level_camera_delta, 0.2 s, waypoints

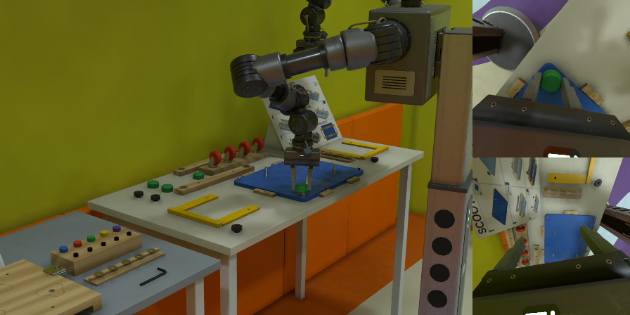R 281 385 2507, 0 100 0, 92 0 -40, 110. L 207 678 2037, 0 100 0, -99 0 16, 39. Base. Camera 727, 0 28 96, 100 0 0

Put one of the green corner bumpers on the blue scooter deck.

R500500500500499500500 L505507495500499500491
